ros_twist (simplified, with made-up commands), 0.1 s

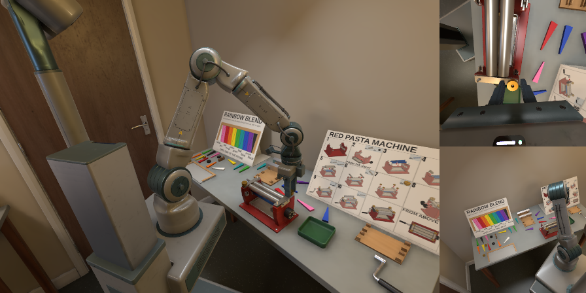R 286 -350 905, -1 0 -100, 95 -33 -1, 33. Base. Camera -368 -414 1371, 82 42 -38, 40 -91 -13

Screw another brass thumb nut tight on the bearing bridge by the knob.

twist: {linear: {x: 0.000, y: 0.001, z: 0.000}, angular: {x: -0.02, y: -0.01, z: 2.24}}
gripper: {position: 0.033}
cmd_vel: {linear: {x: 0.000, y: 0.000}, angular: {z: 0.00}}
